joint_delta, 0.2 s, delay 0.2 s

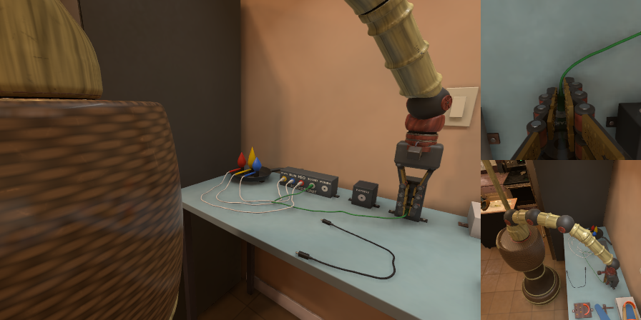R joints 37 74 4 56 0 46 -28, 648 -468 47, 0 0 -100, 16 99 0, 9. Torso joints 347. Base. Camera -72 -387 322, 82 52 -24, 54 -84 0

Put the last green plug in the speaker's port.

R496510495481512493496491 B500500500
